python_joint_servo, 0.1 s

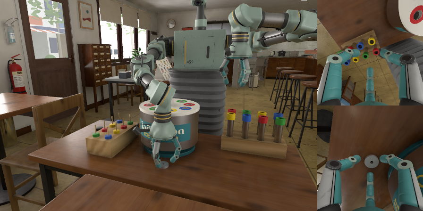R joints 75 5 -93 45 -125 91 24, 621 -66 749, 0 0 -100, -99 17 0, 53, tips 0 -35 147, 30 18 147, -30 18 147. L joints 101 44 -86 123 -116 118 -48, 399 181 1009, 0 0 -100, 2 -100 0, 56, tips 0 36 146, 31 -18 147, -31 -18 146. Torso joints 332. Base. Camera 1276 108 1129, -93 -26 -25, -27 96 -1
right.servo_j([1.304, 0.091, -1.617, 0.781, -2.185, 1.588, 0.416])
right.gripper.move(0.053)
right.move_thumb(0.000, -0.035, 0.147)
right.move_index(0.030, 0.018, 0.147)
right.move_middle(-0.030, 0.018, 0.147)
left.servo_j([1.767, 0.764, -1.494, 2.152, -2.029, 2.052, -0.836])
left.gripper.move(0.056)
left.move_thumb(0.000, 0.036, 0.146)
left.move_index(0.031, -0.018, 0.147)
left.move_middle(-0.031, -0.018, 0.146)
torso.move(0.332)
base.move(0.000, 0.000, 0.000)

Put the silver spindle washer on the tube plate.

right.servo_j([1.293, 0.085, -1.617, 0.768, -2.186, 1.576, 0.415])
right.gripper.move(0.054)
right.move_index(0.031, 0.017, 0.147)
right.move_middle(-0.031, 0.017, 0.147)
